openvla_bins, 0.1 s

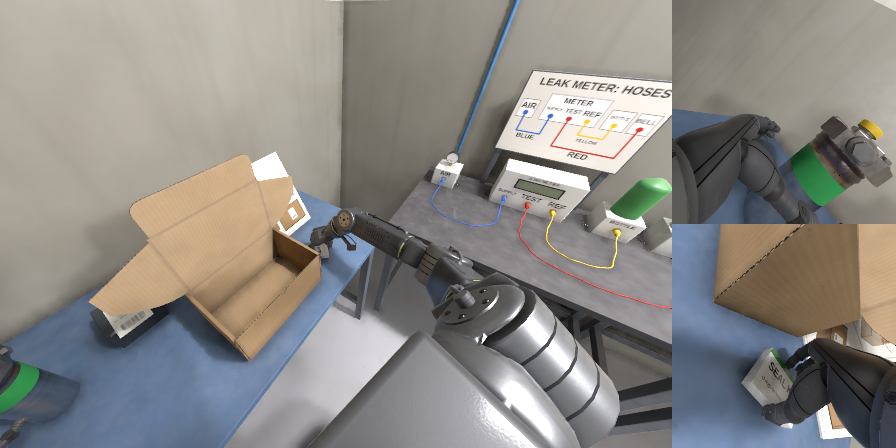R -58 87 824, -6 46 89, -99 11 -12, 32, tips 13 9 105, 13 70 106, 5 37 54, -8 33 49, -18 33 44. L -613 362 382, -34 -64 69, 94 -24 25, 81, tips 13 19 99, 17 -98 99, 3 -98 100, -10 -99 97, -24 -96 80. Base. Head -39 43. Camera 647, 0 -73 -68

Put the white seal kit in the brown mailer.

127 120 119 127 129 134 55 128 128 128 128 128 128 128 129 127 128 129 127 128 129 127 128 128 128 128 128 128 255 128 128 128 128 128 128 128 128 128 128 128 128 128 128 128 128 128 128 128 128
